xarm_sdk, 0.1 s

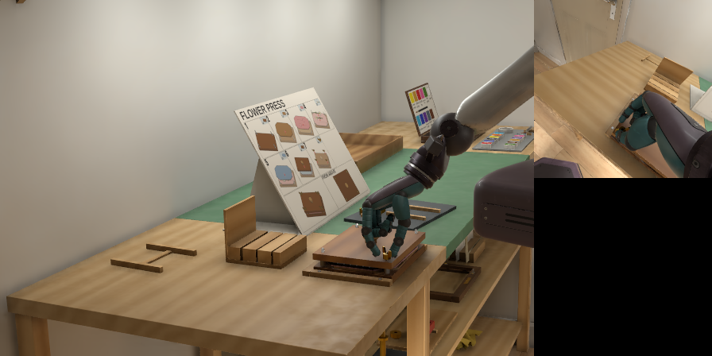R 404 26 60, -20 29 -94, 83 56 0, 5, tips 11 32 124, 16 60 124, 6 44 73, -10 40 65, -21 39 59. Base. Camera -477 1111 505, 72 -66 -22, -68 -73 -4
arm.set_servo_cartesian([404.0, 25.6, 59.9, -179.7, -20.8, 124.2])
arm.set_gripper_position(47)
arm.move_thumb(11.2, 31.5, 124.0)
arm.move_index(15.9, 59.9, 124.3)
arm.move_middle(6.4, 43.7, 72.8)
arm.move_ring(-9.9, 40.1, 64.7)
arm.move_little(-21.5, 39.2, 58.8)
base.move(0.0, 0.0, 0.0)

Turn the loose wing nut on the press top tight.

arm.set_servo_cartesian([425.0, 38.8, 59.8, -179.9, -22.8, 117.8])
arm.set_gripper_position(0)
arm.move_thumb(14.5, 35.1, 123.5)
arm.move_index(15.9, 58.8, 125.0)
arm.move_middle(6.3, 43.8, 73.3)
arm.move_ring(-9.9, 40.2, 65.1)
arm.move_little(-21.5, 39.3, 59.2)
base.move(0.0, 0.1, 0.0)
